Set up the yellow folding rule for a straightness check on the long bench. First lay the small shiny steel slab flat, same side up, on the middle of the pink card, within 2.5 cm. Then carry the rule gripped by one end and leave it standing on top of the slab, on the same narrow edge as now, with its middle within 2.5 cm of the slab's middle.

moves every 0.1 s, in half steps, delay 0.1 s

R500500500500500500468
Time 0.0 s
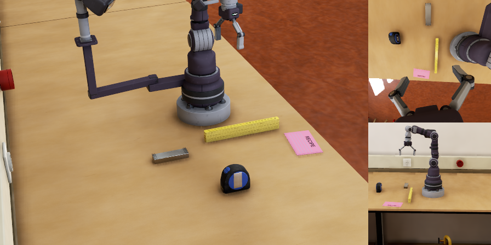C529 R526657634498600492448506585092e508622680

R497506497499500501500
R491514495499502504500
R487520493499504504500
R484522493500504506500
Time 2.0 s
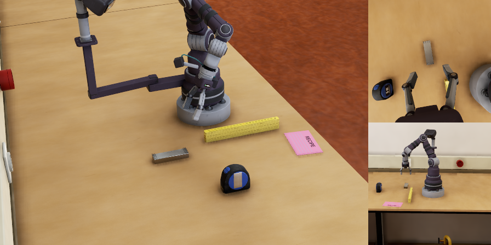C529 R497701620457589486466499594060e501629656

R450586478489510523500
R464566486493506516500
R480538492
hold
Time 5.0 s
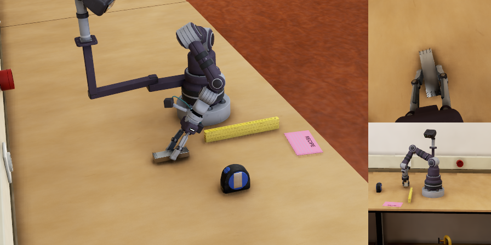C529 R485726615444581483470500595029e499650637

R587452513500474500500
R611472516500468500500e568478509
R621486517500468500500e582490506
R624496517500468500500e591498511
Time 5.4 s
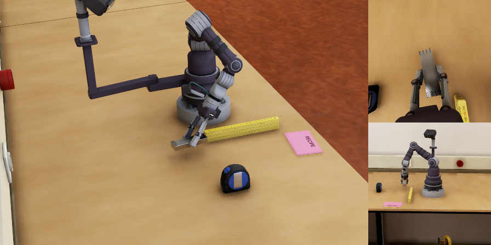C529 R500718617448581474456500590029e506643640

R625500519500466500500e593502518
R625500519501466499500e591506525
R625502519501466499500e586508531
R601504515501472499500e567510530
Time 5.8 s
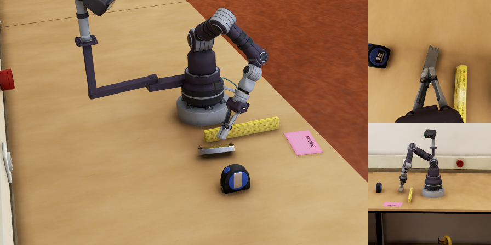C529 R523718620454581464438500579000e523643643

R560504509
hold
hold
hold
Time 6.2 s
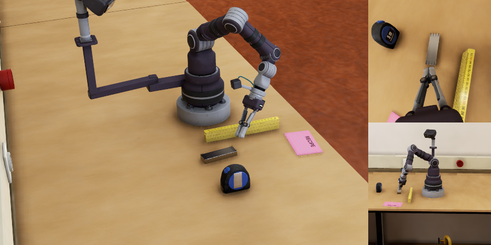C529 R533718622458581460431500572000e531645646

R494482497500506500540
R487468493500514500540
R474468484500524500540
R462480476500534500540
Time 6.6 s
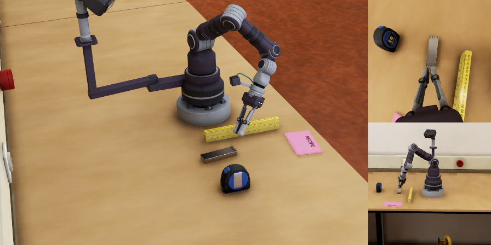C529 R531715621456581462435500576008e530643647

R455494472500540500540
R457504473500540500540
R467516480500532500500
R477522487500524500500
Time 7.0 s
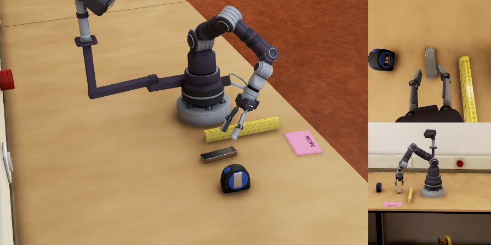C529 R524714616448582474455500589042e527643645

R487518493
hold
hold
hold
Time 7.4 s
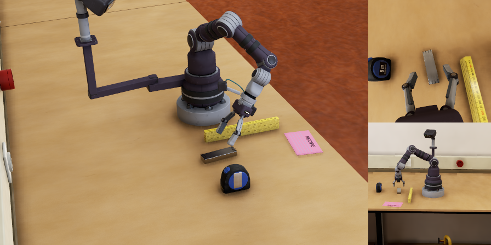C529 R522717615447582478462500592060e527646643

R493526496500500500500
R484550493500502500500
R478562491
R480556492
R487536496
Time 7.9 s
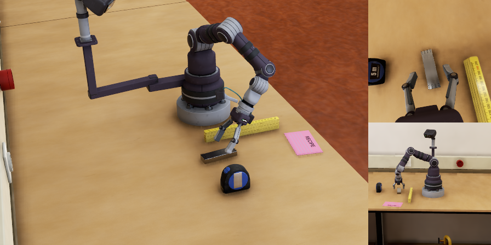C529 R519724614446582479463500593060e527651640

R494516497
hold
R500500500500500500460
R500500500500500500460
